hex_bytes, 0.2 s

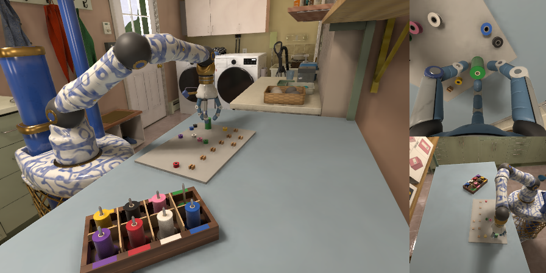R -1 309 925, 0 100 0, 21 0 98, 41, tips 0 -29 146, 24 14 146, -25 14 146. Base. Camera 365, -2 39 92, 100 5 0

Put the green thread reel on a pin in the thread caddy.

807800830800800800C118008268007EF7F780081D7EF800800800800
